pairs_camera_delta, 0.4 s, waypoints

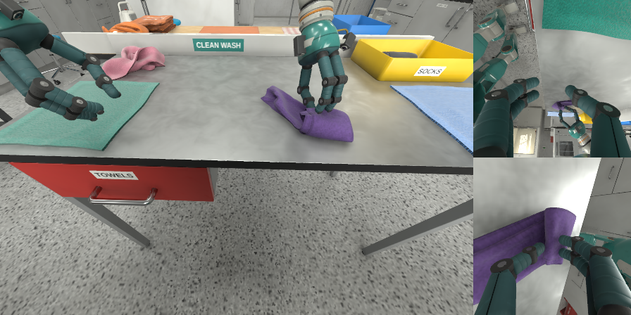R 176 -113 356, 15 95 26, 23 22 -95, 21, tips 0 -20 145, 12 18 146, -12 18 146. L -222 -95 266, 58 56 59, 4 -74 67, 41, tips 0 29 146, 12 -28 147, -12 -28 147. Base. Head -10 48. Camera 1036, 0 -67 -74

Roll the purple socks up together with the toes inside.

R: position x=-4 y=-16 z=+9 rotation rx=+14.5 ry=-3.1 rz=+3.0 grip=+6 thumb thumb_x=+0 thumb_y=-2 thumb_z=+0 index index_x=+0 index_y=+4 index_z=+0 middle middle_x=+0 middle_y=+5 middle_z=+0 | L: position x=+0 y=+0 z=+0 grip=+1 thumb thumb_x=+0 thumb_y=-1 thumb_z=+0 index index_x=+0 index_y=+0 index_z=+0 middle middle_x=+0 middle_y=-1 middle_z=-1
